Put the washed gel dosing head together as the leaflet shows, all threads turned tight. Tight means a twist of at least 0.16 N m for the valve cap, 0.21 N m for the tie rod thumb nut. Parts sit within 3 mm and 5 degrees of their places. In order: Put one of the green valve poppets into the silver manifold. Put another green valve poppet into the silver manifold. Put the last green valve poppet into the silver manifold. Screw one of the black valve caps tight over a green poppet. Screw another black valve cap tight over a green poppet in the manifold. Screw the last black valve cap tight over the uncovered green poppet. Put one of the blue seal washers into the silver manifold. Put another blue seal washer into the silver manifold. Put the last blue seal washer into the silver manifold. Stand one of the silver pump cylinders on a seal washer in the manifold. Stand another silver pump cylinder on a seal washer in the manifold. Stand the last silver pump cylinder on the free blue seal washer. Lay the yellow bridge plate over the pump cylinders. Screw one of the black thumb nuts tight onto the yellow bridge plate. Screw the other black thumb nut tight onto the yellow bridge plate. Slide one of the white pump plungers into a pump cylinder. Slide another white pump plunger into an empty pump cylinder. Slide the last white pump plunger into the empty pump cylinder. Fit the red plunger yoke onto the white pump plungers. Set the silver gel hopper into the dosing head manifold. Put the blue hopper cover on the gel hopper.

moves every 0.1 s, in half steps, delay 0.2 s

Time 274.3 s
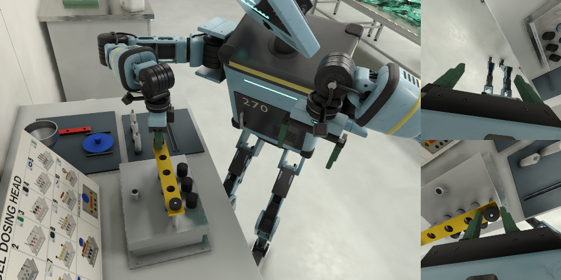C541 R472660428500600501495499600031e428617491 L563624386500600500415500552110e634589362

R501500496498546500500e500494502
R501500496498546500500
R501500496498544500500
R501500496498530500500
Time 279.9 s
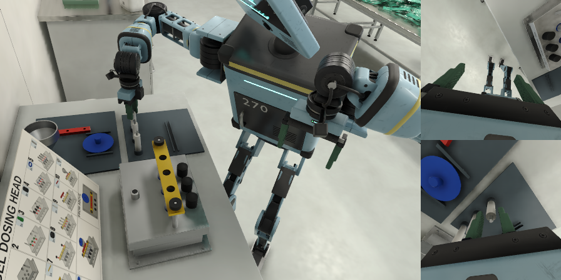C541 R439683490500600500522500597033e453616565 L563624386500600500415500552110e634590362

R500500500500500500478
hold
hold
hold
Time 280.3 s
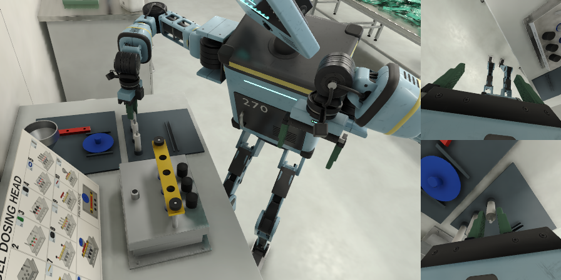C541 R439683490500600500522500597020e453616565 L563624386500600500415500552110e634590362

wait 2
R502480500
R502454498
R503424494
R505404489
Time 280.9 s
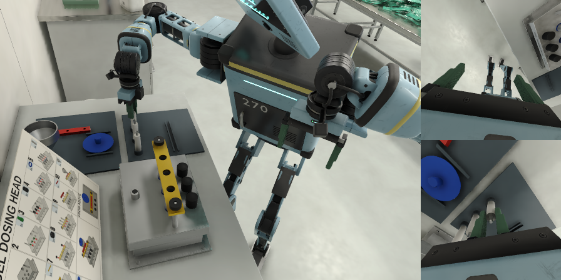C541 R439679490500600500522500597020e453616566 L563624386500600500415500552110e634590362

R513398473e473508474
R519398458e454508452
R526408441e440500432
R531420427500500498500
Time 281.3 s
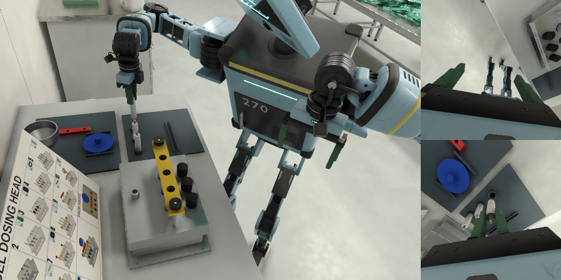C541 R441660486500600500522500597020e448617560 L563624386500600500415500552110e634589362

R537436416
R540446408
R543458403
R543466399e460480372 Le500500500
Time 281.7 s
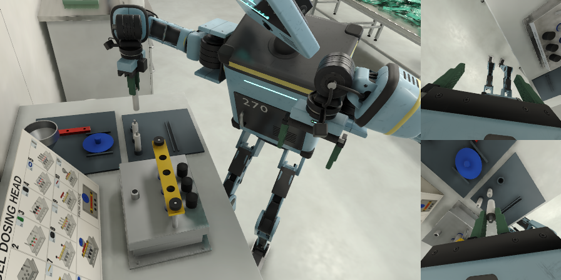C541 R449643467500600500523500597020e434615538 L563624386500600500415500552110e634589362

R543474397e472476373
R543478397e484474377
R545480399500500498500e497464385 Le502500500
R545478397e510448392
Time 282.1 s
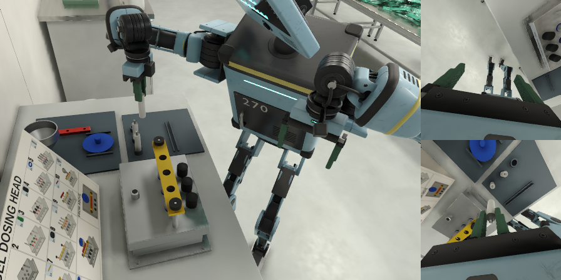C541 R457637448499600500523500597020e428610510 L563624386500600500415500552110e634589362

R545478399e518442404
R545480397e526446405
R543482399e531464403
R543482397e537474402
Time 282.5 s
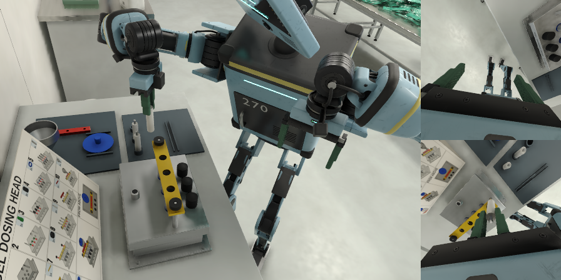C541 R467633426500600501523499597020e431599488 L563624386500600500415500552110e634590362

R543488397e542482405
R543496397e548488407
R543506397e554494408
R540524404e550506422
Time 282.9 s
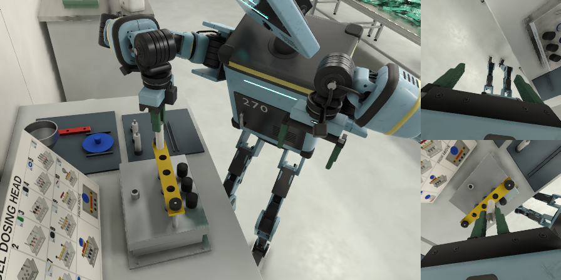C541 R476629404500600501523499597020e441594466 L563624386500600500415500552110e634589362

R530542427e538514442
R518552456
R505546480
R501530496
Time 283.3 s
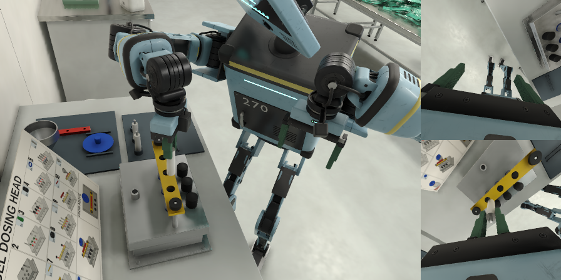C541 R484636386499600501523499597020e449596453 L563624385500600500415500552110e634589362

R498518500
R498510500
R500504500
hold
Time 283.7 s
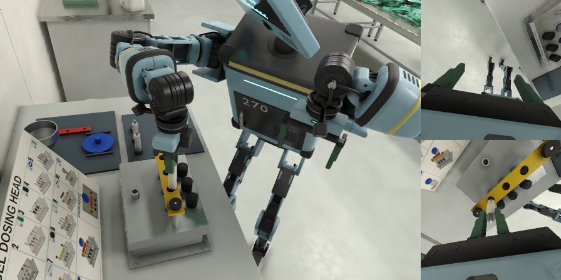C541 R484642385499600500523500597020e449599452 L563624386500600500415500552110e634589362

hold
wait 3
R500498502
hold
hold
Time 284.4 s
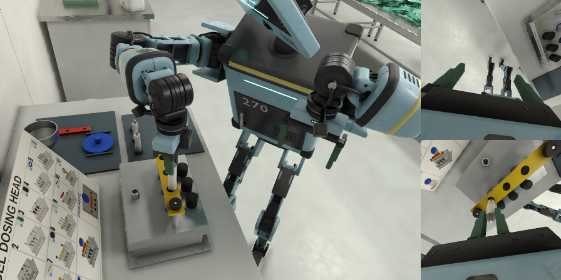C541 R484642385500600500523500597020e449599452 L563624386500600500415500552110e634589362

R500500500
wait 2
R498500502
R496500501
R494502501
R494504501
